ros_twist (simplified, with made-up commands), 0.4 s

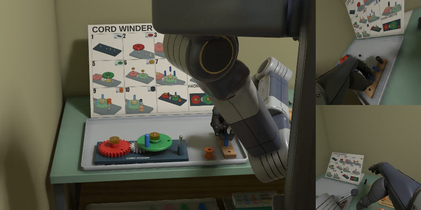R 567 -13 1089, 16 68 -72, 92 15 35, 96, tips 15 -12 123, 21 106 124, 4 106 125, -13 107 122, -28 104 102. L 520 160 850, 1 3 -100, -38 -92 -4, 3, tips 15 -38 124, 24 -56 126, 6 -56 125, -10 -40 64, -21 -39 57. Base. Camera -781 150 1499, 91 14 -40, 15 -99 -1

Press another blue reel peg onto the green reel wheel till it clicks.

right_twist: {linear: {x: 0.000, y: 0.000, z: 0.000}, angular: {x: 0.00, y: 0.00, z: 0.00}}
right_gripper: {position: 0.096}
right_thumb: {thumb_x: 0.000, thumb_y: 0.000, thumb_z: 0.000}
right_index: {index_x: 0.000, index_y: 0.000, index_z: 0.000}
right_middle: {middle_x: 0.000, middle_y: 0.000, middle_z: 0.000}
right_ring: {ring_x: 0.000, ring_y: 0.000, ring_z: 0.000}
right_little: {little_x: 0.000, little_y: 0.000, little_z: 0.000}
left_twist: {linear: {x: 0.000, y: 0.000, z: 0.000}, angular: {x: 0.00, y: 0.00, z: 0.00}}
left_gripper: {position: 0.000}
left_thumb: {thumb_x: 0.000, thumb_y: 0.000, thumb_z: 0.000}
left_index: {index_x: 0.000, index_y: 0.003, index_z: -0.001}
left_middle: {middle_x: 0.000, middle_y: 0.000, middle_z: 0.000}
left_ring: {ring_x: 0.001, ring_y: 0.001, ring_z: -0.011}
left_little: {little_x: -0.002, little_y: -0.001, little_z: -0.007}
cmd_vel: {linear: {x: 0.000, y: 0.000}, angular: {z: 0.000}}
